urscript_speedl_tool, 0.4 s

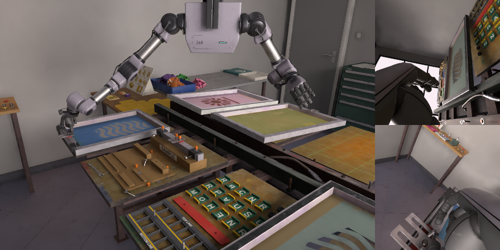R -659 623 1491, -2 100 -4, -71 1 71, 14, tips 16 26 108, 23 67 109, 5 44 74, -11 40 66, -27 37 59. L 508 386 1216, 49 74 -47, 44 26 86, 96, tips 15 12 123, 26 -105 124, 5 -106 125, -16 -106 122, -40 -102 103. Base. Camera 668, 0 36 93, 100 0 0

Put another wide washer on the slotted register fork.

speedl(in_tool([-0.001, -0.001, 0.018, 0.00, 0.00, 0.00]), a=5) # right
rq_move(218) # right
set_thumb([0.000, 0.000, 0.000]) # right
set_index([0.000, 0.000, 0.000]) # right
set_middle([0.000, 0.000, 0.000]) # right
set_ring([0.000, 0.000, 0.000]) # right
set_little([0.000, 0.000, 0.000]) # right
speedl(in_tool([0.000, 0.000, 0.000, 0.00, 0.00, 0.00]), a=5) # left
rq_move(0) # left
set_thumb([0.000, 0.000, 0.000]) # left
set_index([0.000, 0.000, 0.000]) # left
set_middle([0.000, 0.000, 0.000]) # left
set_ring([0.000, 0.000, 0.000]) # left
set_little([0.000, 0.000, 0.000]) # left
set_base([0.000, 0.000, 0.000])
